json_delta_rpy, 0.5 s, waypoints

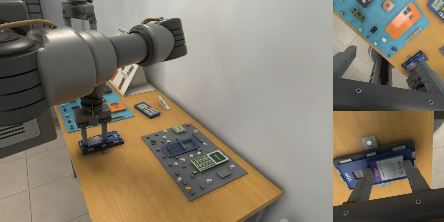R 288 25 885, -2 6 -100, -99 17 3, 55. L 381 264 1173, 0 0 -100, 39 -92 0, 110. Base. Camera 48 -606 1384, 58 64 -51, 76 -65 5

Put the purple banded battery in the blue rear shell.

{"right": {"position": {"x": -0.6, "y": 1.1, "z": -2.5}, "rotation": {"roll": -2.6, "pitch": -1.4, "yaw": 0.1}, "grip": 0.44}, "base": {"forward": 0.1, "left": 0.0, "turn_left": 0.0}}
